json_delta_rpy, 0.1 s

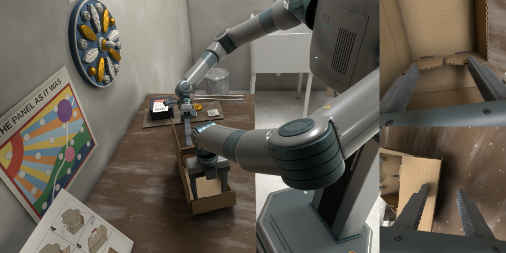R 583 -200 52, 16 76 -63, -1 -64 -77, 51. L 578 103 80, 2 0 -100, -100 3 -2, 87. Base. Camera 709 668 820, -13 -78 -61, -97 24 -10

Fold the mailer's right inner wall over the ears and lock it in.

{"right": {"position": {"x": 0.3, "y": 9.8, "z": 5.9}, "rotation": {"roll": -0.9, "pitch": 0.1, "yaw": 0.1}}, "left": {"grip": 0.69}}
